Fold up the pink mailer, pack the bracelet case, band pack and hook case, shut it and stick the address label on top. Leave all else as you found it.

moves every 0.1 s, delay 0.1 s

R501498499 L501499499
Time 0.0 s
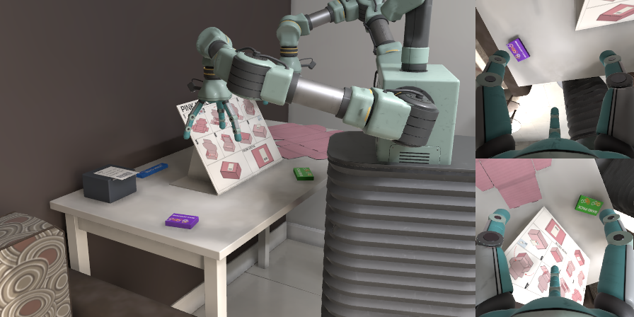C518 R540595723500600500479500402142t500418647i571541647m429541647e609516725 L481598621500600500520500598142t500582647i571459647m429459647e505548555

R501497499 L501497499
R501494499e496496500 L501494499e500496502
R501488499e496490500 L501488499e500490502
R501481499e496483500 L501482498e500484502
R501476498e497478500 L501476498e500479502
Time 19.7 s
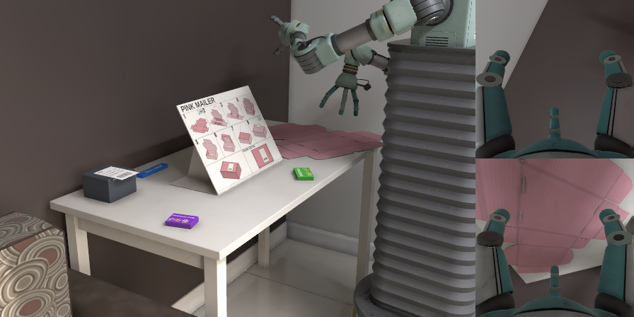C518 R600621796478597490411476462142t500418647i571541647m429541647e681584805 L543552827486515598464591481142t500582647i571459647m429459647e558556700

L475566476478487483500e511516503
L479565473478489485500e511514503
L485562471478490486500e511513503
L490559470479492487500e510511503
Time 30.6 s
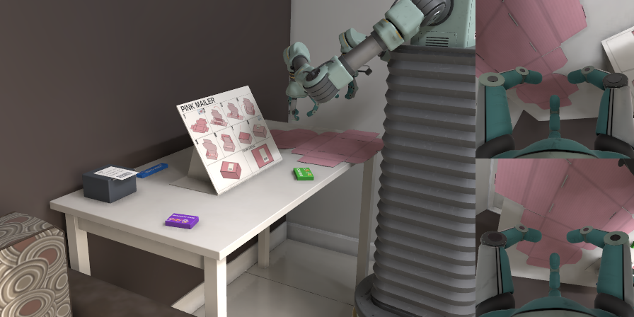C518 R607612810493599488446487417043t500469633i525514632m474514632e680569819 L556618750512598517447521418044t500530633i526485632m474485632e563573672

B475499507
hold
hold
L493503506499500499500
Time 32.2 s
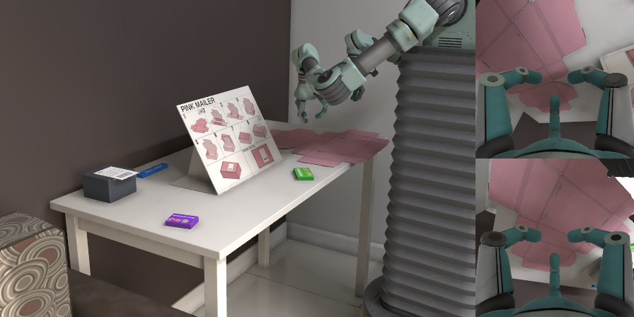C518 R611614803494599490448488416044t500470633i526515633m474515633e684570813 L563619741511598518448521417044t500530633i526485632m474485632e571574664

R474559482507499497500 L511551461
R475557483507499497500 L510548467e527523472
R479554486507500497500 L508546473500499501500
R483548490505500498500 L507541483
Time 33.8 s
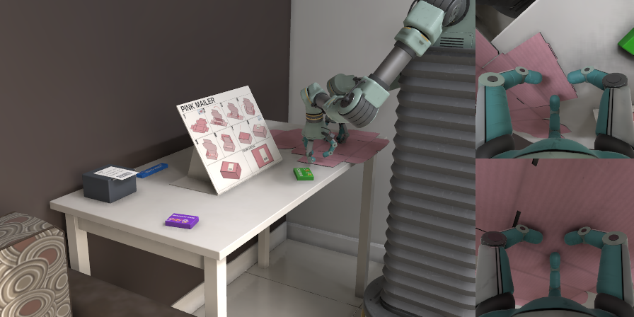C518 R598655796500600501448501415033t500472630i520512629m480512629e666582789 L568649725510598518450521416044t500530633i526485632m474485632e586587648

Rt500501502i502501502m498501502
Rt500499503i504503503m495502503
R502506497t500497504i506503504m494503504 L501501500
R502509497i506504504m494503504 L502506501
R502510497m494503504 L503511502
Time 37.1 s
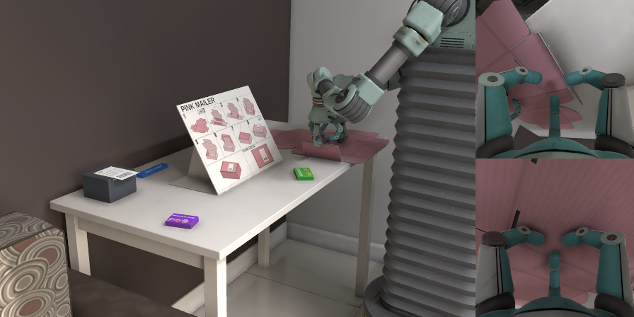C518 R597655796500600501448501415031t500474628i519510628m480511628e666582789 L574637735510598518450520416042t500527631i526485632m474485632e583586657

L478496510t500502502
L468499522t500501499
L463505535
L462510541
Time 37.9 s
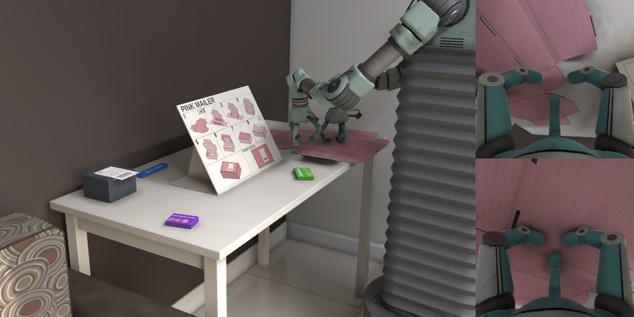C518 R597655796500600501448501415031t500474628i520510628m480511628e666583789 L557642750511598518450521416044t500530633i526485632m474485632e580581676

L499527514
L500521509
L502513507
L503506507
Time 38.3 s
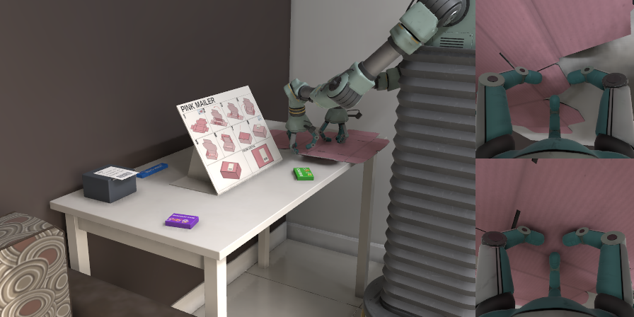C518 R597655796500600501448501415032t500474628i520510628m480512628e666583789 L556651756511598518449521416044t500530633i526485632m474485632e583581685

L504501507
L504499506
L504498505
hold
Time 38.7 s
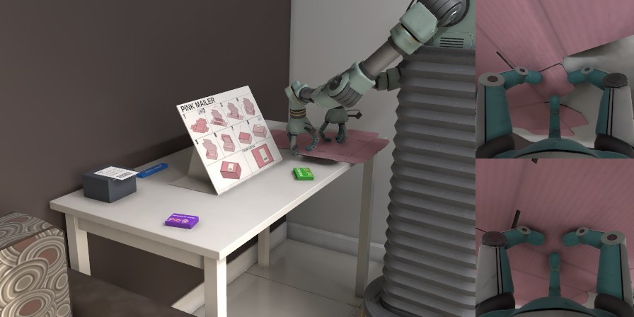C518 R597655796500600501448501415032t500474628i520510628m480512628e666583789 L557653758510598518449520416044t500531633i526485632m474485632e584580687

L503496503
L502493502
L503489503t500497499
L503485503t500496498
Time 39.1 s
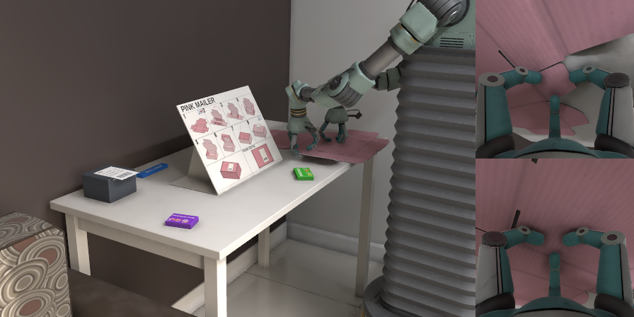C518 R597655796500600501448501415032t500474628i520510628m480512628e666583789 L558652759510598518449520416046t500533633i526485632m474485632e584580687

L504481505
L505478508t500495498
L507477511t500495498
L508478513t500494498
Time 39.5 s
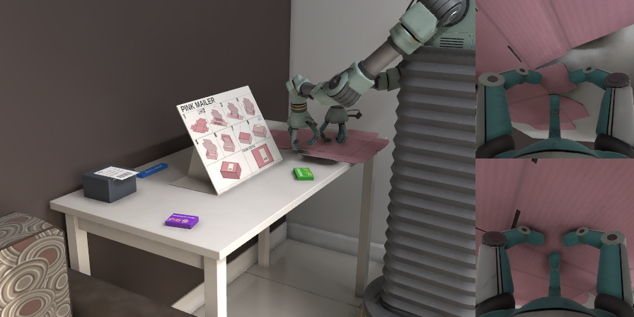C518 R597655796500600501448501415032t500474628i520510628m480511628e666583789 L558647759510598518449520416045t500532633i526485632m474485632e583580687

L508482513
L508487511
L507491511t500496500
L507492510
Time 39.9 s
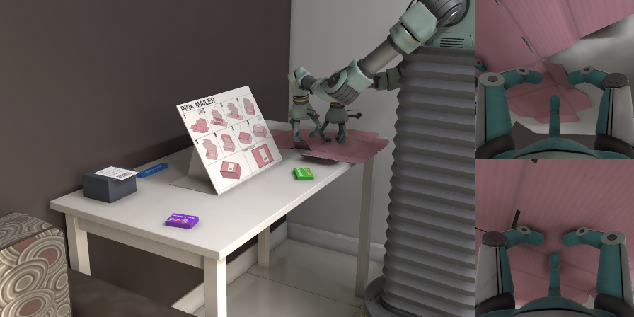C518 R597655796500600501448501415032t500474628i520510628m480511628e666583789 L560640763510598518450520416043t500529631i526485632m474485632e582578688

L506494509
Lt500499501
Lt500501502
hold
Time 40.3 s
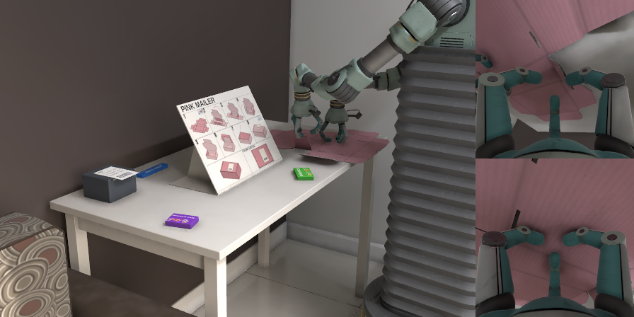C518 R597655796500600501448501415032t500474628i520510628m480512628e666583789 L562638765510598518449520416042t500526631i526485632m474485632e582578690

Lt500502502
Lt500502502
Lt500502502
L501498496t500502502
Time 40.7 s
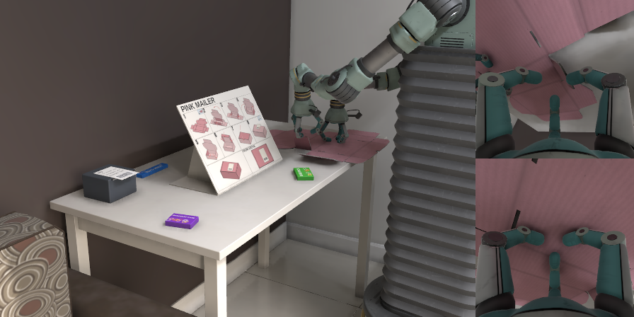C518 R597655796500600501448501415032t500474628i520510628m480512628e666582789 L562638765510598518449520416043t500528631i526485632m474485632e582578690

L501493489t500502502
L503488479t500501502
L507484471t500501500e496509469
L513482464t500500499
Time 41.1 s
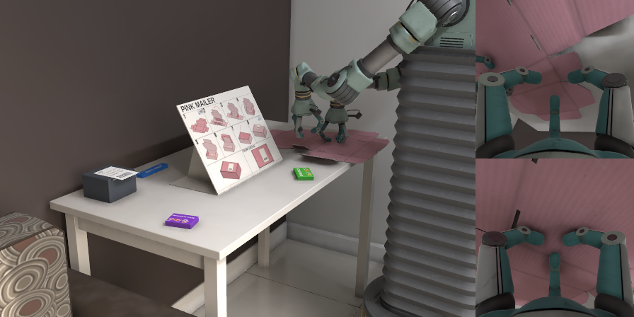C518 R597655796500600501448501415032t500474628i520510628m480512628e666583789 L562636763510598518449521416044t500530634i526485632m474485632e581579686

L519481460t500499499
L517485468
L511492481
hold
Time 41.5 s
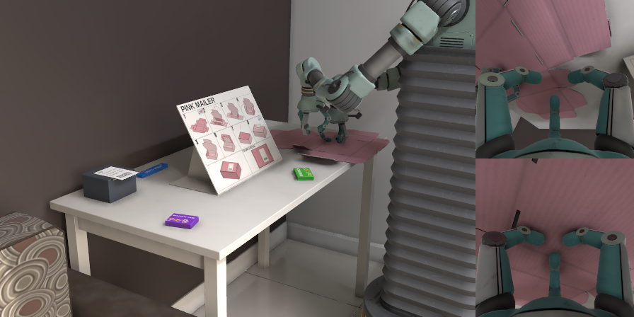C518 R597655796500600501448501415032t500474628i520510628m480512628e666583789 L567630750510598518450521416044t500530633i526485632m474485632e580582672

hold
hold
hold
hold
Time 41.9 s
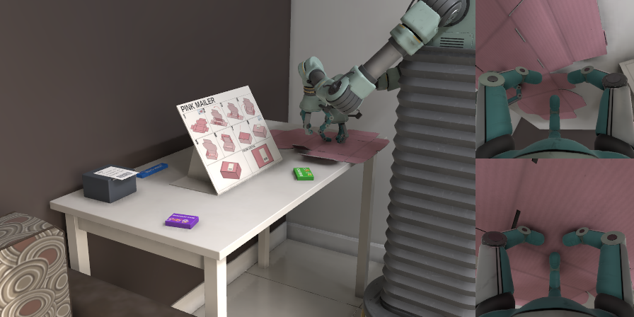C518 R597655796500600501448501415032t500474628i520510628m480512628e666583789 L568630749510598518450521416044t500530633i526485632m474485632e580582671

hold
L500500501
hold
L499500501
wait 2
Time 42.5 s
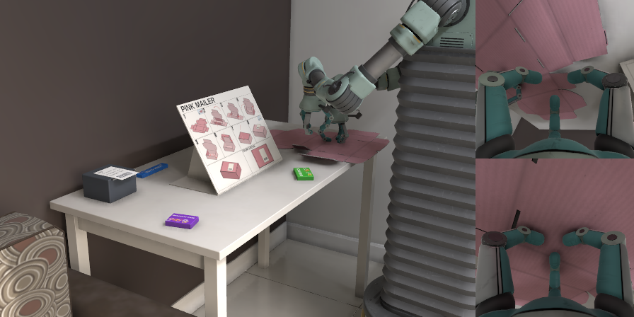C518 R597655796500600501448501415032t500474628i520510628m480512628e666583789 L568630749510598518450521416044t500530633i526485632m474485632e580582671

hold
Lt500501500i501499501m499500501
Lt500508507i507495508m493496508
Lt500523514i522487515m478487515
Lt500541513i535480513m465480513
Lt500541506i532482506m468481506
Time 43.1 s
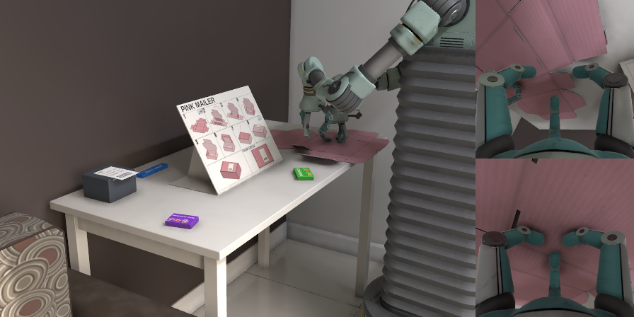C518 R597655796500600501448501415032t500474628i520510628m480512628e666583789 L568630749510598518450521416077t500546644i540476645m459477645e580582671

Lt500528500i522488500m478488500
Li512493498m488493498
hold
hold
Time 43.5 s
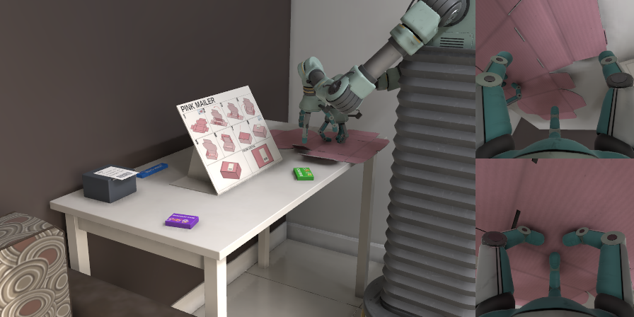C518 R597655796500600501448501415032t500474628i520510628m480512628e666583789 L568630749510598518450521416142t500581647i569460647m431460647e580582671

hold
Le495496499
Le490491498
Lt500498500i498501500m502501500e487488496
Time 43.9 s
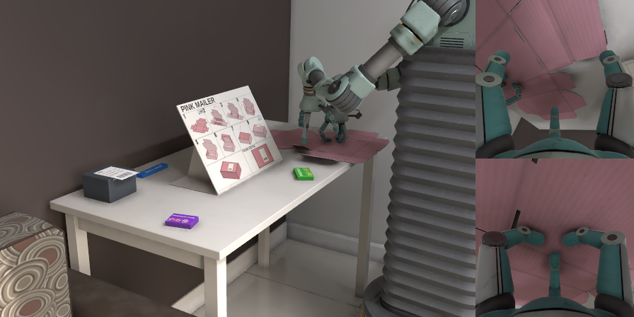C518 R597655796500600501448501415032t500474628i520510628m480512628e666583789 L568630749510598518449521416142t500582647i570459646m429459646e579582671

L507498499502493500500t500490500i491505500m509505500
L515497496504482501500t500488500i489506500m511506500
L523496492506472501500t500490500i490506500m510506500
L527495491507468501500t500493500i490506500m510506500
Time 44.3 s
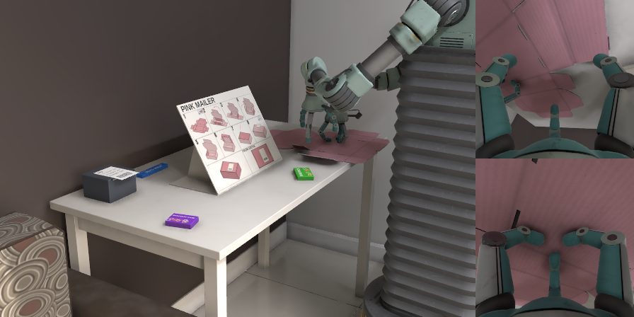C518 R597655796500600501448501415032t500474628i520510628m480512628e666582789 L570630748508597521459523412125t500571647i561465647m439465647e577580668

L527495491507467501500t500495500i490506500m510506500
L527495492507467501500t500495499i490506500m510506500
L527495492507467501500t500494499i490506500m510506500
L527495492507467501500t500492500i490506500m510506500
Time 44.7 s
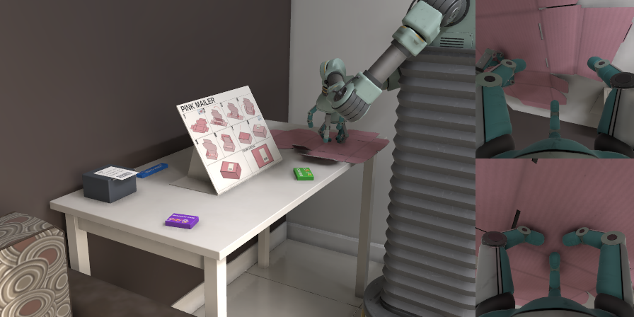C518 R597655796500600501448501415032t500474628i520510628m480512628e666582789 L579628745496595530495530405102t500563647i549472647m451472647e582585660

L527495493507467502500t500491500i491505500m509505500
L527495493506467502500t500491500i496502500m504502500
L527495493506467502500t500491500i497502500m503502500
L527495492507467501500t500491500
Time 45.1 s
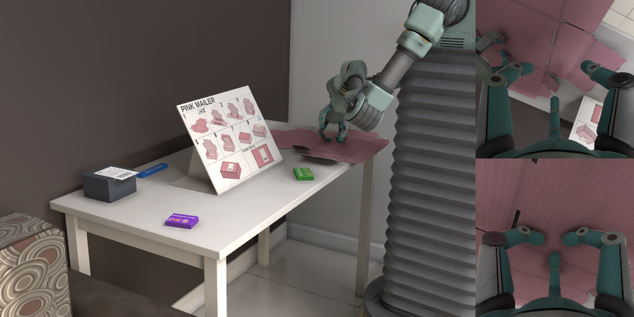C518 R597655796500600501448501415032t500474628i520510628m480512628e666582789 L588626742481592533530538412081t500553647i540477647m460477647e592592656

L526495493507467501500t500498500i493504499m507504499
L526495493507466501500t500499500i499500500m501500500
L527497494506467502500t500498500
L528500496506468502500t500497500m498499500
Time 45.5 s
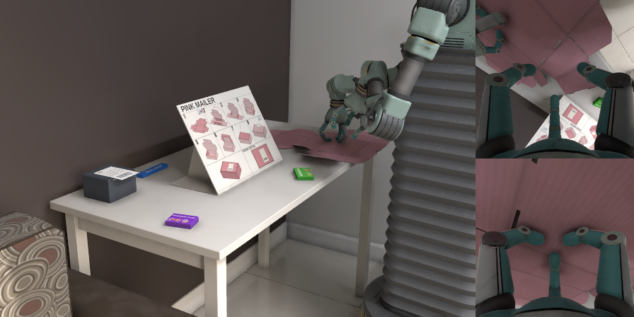C518 R597655796500600501448501415032t500474628i520510628m480512628e666582789 L596625740468589531560545434072t500548647i537479646m463479646e609601658

L532511503505476502500
L535523511503486501500e525505508
L538535517e498499509
L537540520500499500500e479495514
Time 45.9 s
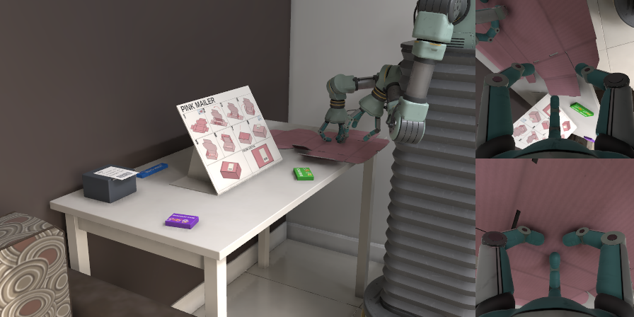C518 R597655796500600501448501414032t500474628i520510628m480512628e666582789 L607629741458587526574549454073t500545647i538478647m462478646e627605661

L530540517e472493516
L521538513e477494514
L512534509e488497508
L506530507e496499505
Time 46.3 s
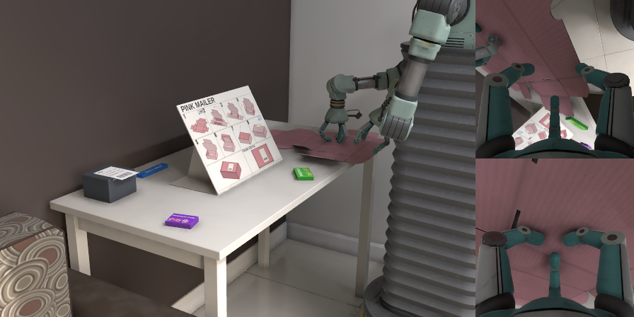C518 R597655796500600501448501415032t500474628i520510628m480512628e666582789 L617643747458587525574549455073t500545647i538478647m462478646e620603666

L500522507
L494515508
L489508509
L486503510
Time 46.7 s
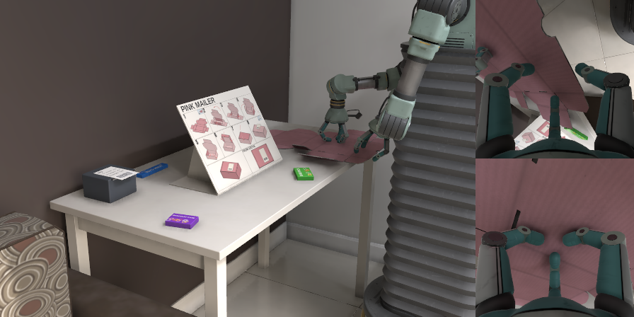C518 R597655796500600501448501414032t500474628i520510628m480512628e666582789 L617650749458587525574549454073t500545647i538478647m462478646e618603668

L488495508500502499500
L493486505499504499500t500499500
L495477505499507499500e489496502
L494472506499510498500t500496500e486495504
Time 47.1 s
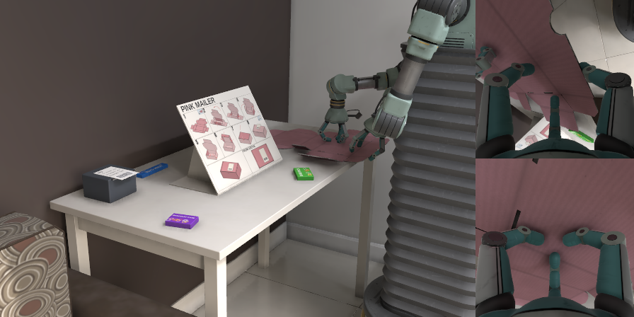C518 R597655796500600501448501415032t500474628i519511628m480512628e666582789 L614649751460588526574548452075t500548647i538478647m462478646e615602670

L491470509499512498500t500495499e480493506
L488470512498513497500t500494499
L484472515499514499500t500493499
L481475516499514499500t500493499
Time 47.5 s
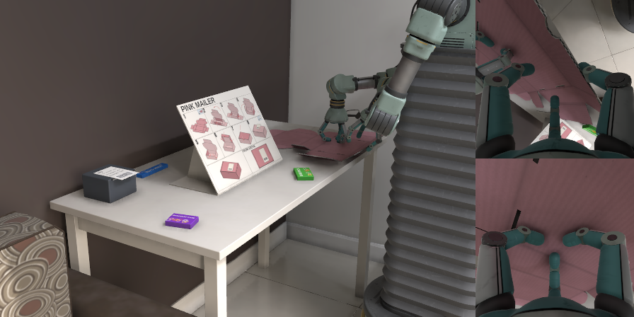C518 R597655796500600501448501415032t500474628i519511628m479512628e666582789 L611640754466589530567545442074t500547647i538478647m462478646e610600671

L478480517500514501500
L476485518501513501500t500493499
L476491519502513501500t500492499
L477496518502512501500t500491499e469482504
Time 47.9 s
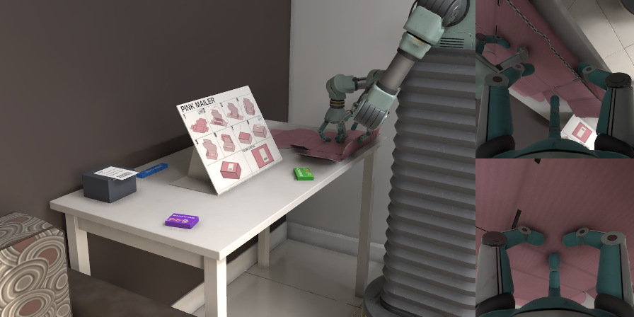C518 R597655796499600501448501415032t500474628i519511628m479511628e666582789 L605635760471589535557546432074t500547647i538478647m462478646e601596674

L480500516502511501500t500491499e473483503
L483503513502509501500t500491499
L487504510502507501500
L490504507502506502500t500492500
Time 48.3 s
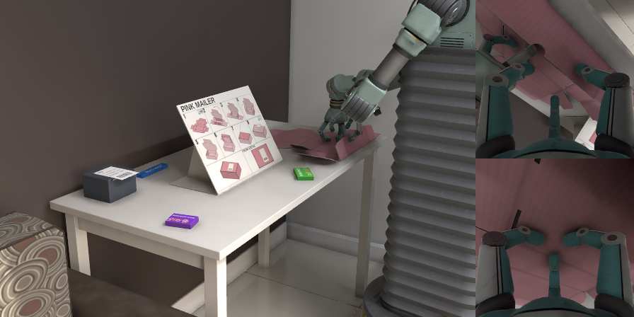C518 R597655796499600501448501415032t500474628i519511628m479511628e666582789 L599635765475588540548547426073t500544646i538478647m462478646e593591676

L493502505
hold
hold
Lt500497499
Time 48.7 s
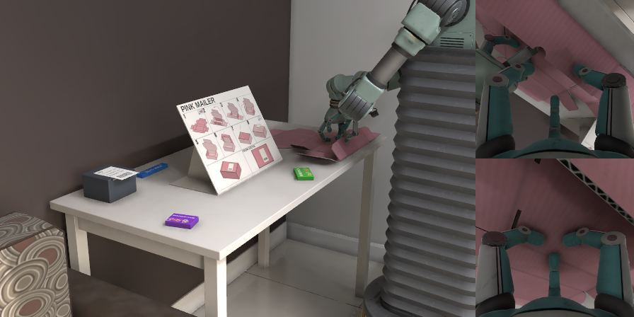C518 R597655796499600501448501415032t500474628i519511628m479511628e666582789 L597636767475587542545549425070t500541647i538478647m462478646e590589675

hold
Lt500498499
L499500500t500499500
Lt500499500
L501492498t500502500i502499500m498499500
L504482495t500503500
L503473493t500503500
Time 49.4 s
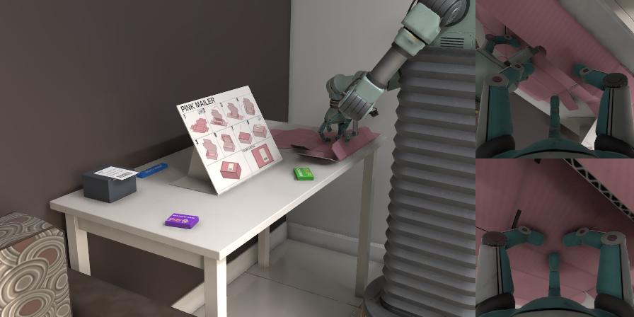C518 R597655796499600501448501415032t500474628i519511628m479511628e666582789 L597635767475587542545549425073t500543646i539477647m461478646e590589676

L499470491t500502500
L490472490501506500500
L481476488503514500500
L471483487505523500500
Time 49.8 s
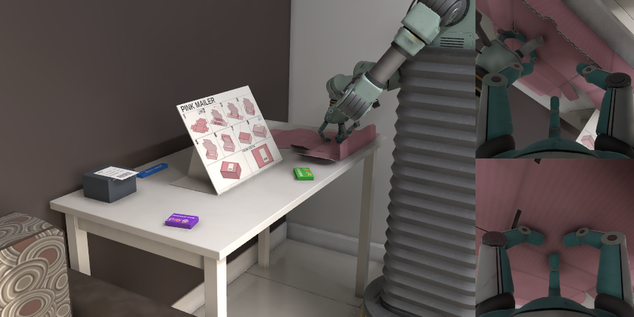C518 R597655796499600501448501415032t500474628i519511628m479512628e666582789 L596625764476587543542549424076t500547646i540477647m460477646e589588674

L463489485507528500500
R505505497 L458495485508531500500
R505498497 L455498485508532499500
R507492497 L456501485508532500500
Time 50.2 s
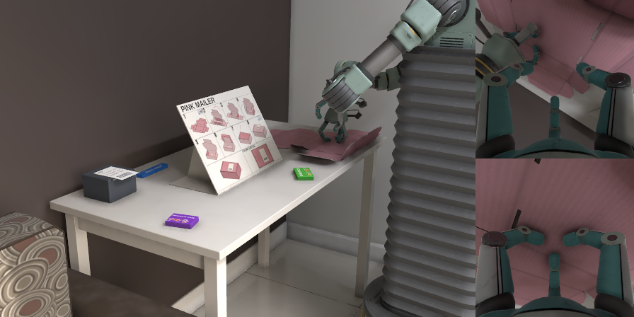C518 R597655796499600501448501414033t500474629i520511629m478512629e666582789 L584622759493583555517555418076t500547646i540477647m460477646e575579661

R509487496i505503503 L459503485508530500500e471460473
R513486494 L463505485508529500500
R520489490500501501500t500501500i499500500m502499500 L464506486508527500500
R526496488500502500500t500504498i495497498m505497498 L465508487507526500500e493489501
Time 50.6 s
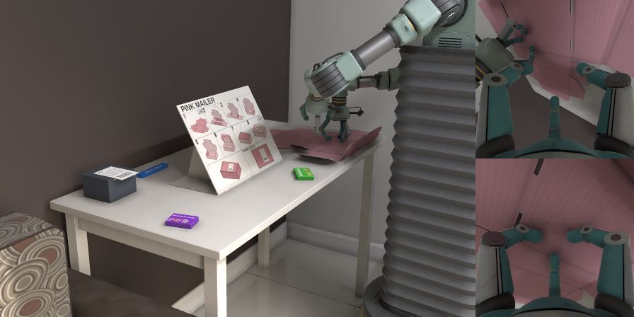C518 R599652794500600501448501414042t500471633i525514632m475514632e669583791 L570624754514578561489562422076t500547646i540477647m460477646e565566650

R521501490t500499500i501501500m499501500 L471509490507524501500
R512502495499502500500 L484506495
R504501498 L495503498
Rm498501501
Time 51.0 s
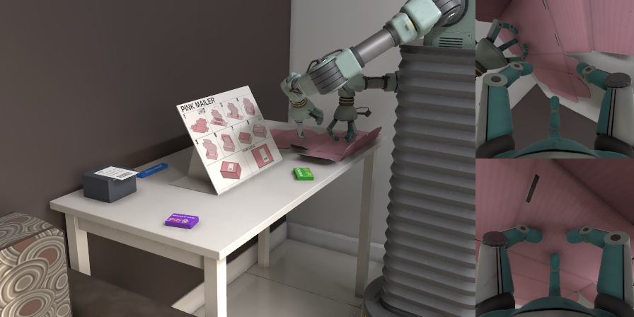C518 R605652791500600500446500416042t500470632i525514632m475514632e676586791 L561627751528574561471567432076t500547646i540477647m460477646e563563650

R501499500500500500500 L502499499500501500500
hold
hold
hold
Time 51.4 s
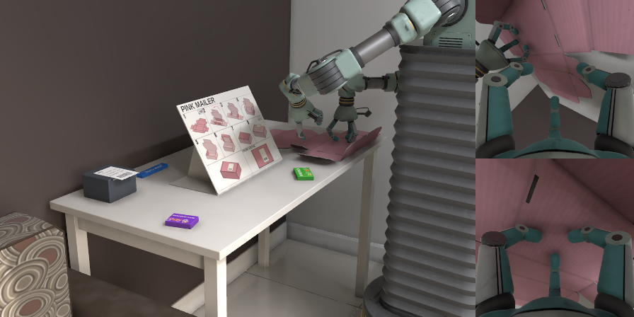C518 R605652791500600500446500416044t500470632i526515632m474515632e676586791 L561627751529574561470567433076t500547646i540477647m460477646e563563650

R503502499 L494503498501507500500
R504506499 L487509498503514500500
R504510499 L482515499504514500500
R502511500 L484520504
R501511500 L487524508
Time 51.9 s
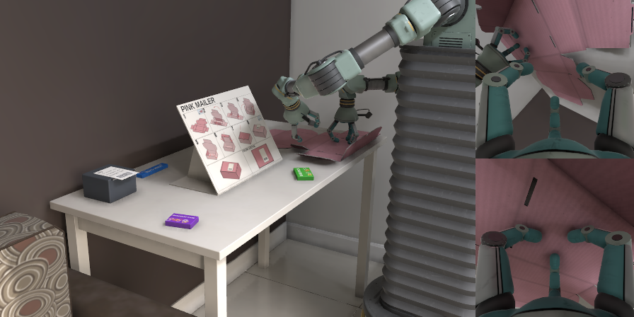C518 R606654791500600500446500416044t500470632i526515632m474515632e677587791 L558630751536572559463569438076t500547646i540477647m460477646e564565655

R502513500i500500501 L491526512
R502514500t500500502i499500502m499500502 L495519511
Ri499500503 L498511507
Ri499501504m499501503
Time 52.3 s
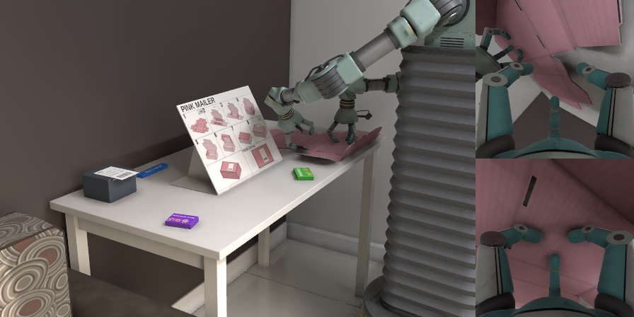C518 R606654791499600501446500416044t500470631i527515630m475515631e676587791 L554638753538571559461570440076t500547646i540477647m460477646e567569664

Rt500500503
Rt500500504i499501505m498501504
L500500501t500496500i496502500m504502500
Rt500500504i498501505 L501505503t500495500i496503500
Rt500500504i498501505m497501504 L502510504t500495500i496503500m504502500
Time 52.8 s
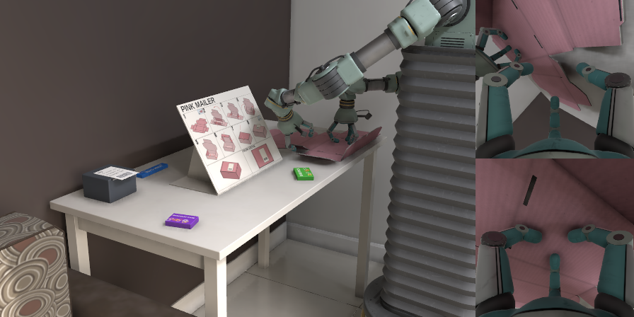C518 R606654791499600501446500416043t500470631i527515631m475515631e676587791 L554639754537572559461570440075t500546646i539477647m461477646e568570665

Rm497501504 L503514505t500495500i496503500m504502500
Rt500499504i498502505m497502504 L503514506t500495500i495502500m504502500
Rt500499504i498502505m496502504 L505510510t500495500i495502500m504502500
L508506514t500495500i495503500m504503500
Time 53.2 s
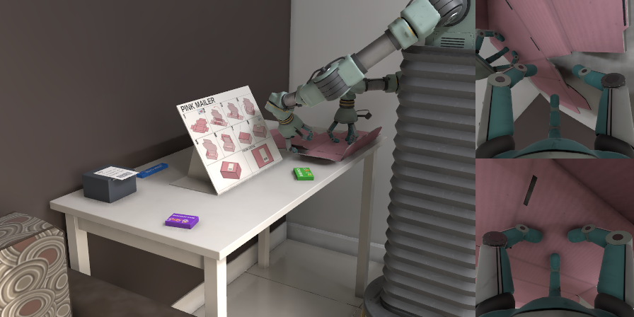C518 R606654791499600500446500416043t500471632i527515631m475515632e675586791 L555642755538572559461570440063t500539646i534480647m465480646e569571669

Rt500499504i498502505m496502504 L511503517t500495500i495503500m504503500
L511503517t500495500i495503500m504502500
Ri497502506m495502505 L508501513t500495500i495503500m504502500
Rt500498504 Lt500495500i495503500m504502500
